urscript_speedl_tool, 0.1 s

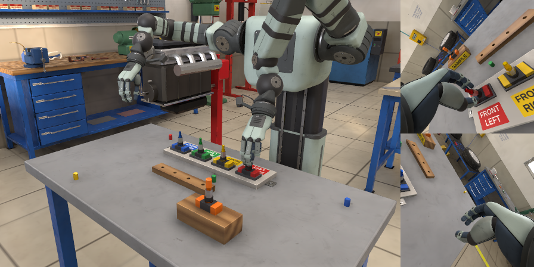R -229 257 1070, 1 100 0, -45 0 -89, 22, tips 12 22 104, 20 56 105, 5 57 105, -8 34 55. L 128 350 779, 0 100 1, 46 -1 89, 19, tips 13 -24 104, 20 -55 105, 5 -55 105, -8 -34 55. Base. Camera 411, 0 34 94, 100 0 0

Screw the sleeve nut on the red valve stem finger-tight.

speedl(in_tool([0.000, 0.000, 0.000, 0.00, 0.00, 0.00]), a=5) # right
rq_move(186) # right
set_thumb([0.000, 0.000, 0.000]) # right
set_index([0.000, 0.000, 0.000]) # right
set_middle([0.000, 0.000, 0.000]) # right
set_ring([0.000, 0.000, 0.000]) # right
speedl(in_tool([0.013, -0.001, -0.006, 0.00, 0.00, 0.00]), a=5) # left
rq_move(207) # left
set_thumb([-0.001, -0.032, 0.000]) # left
set_index([0.000, 0.034, 0.001]) # left
set_middle([0.000, 0.031, 0.000]) # left
set_ring([0.000, 0.000, 0.000]) # left
set_base([0.000, 0.000, 0.00])
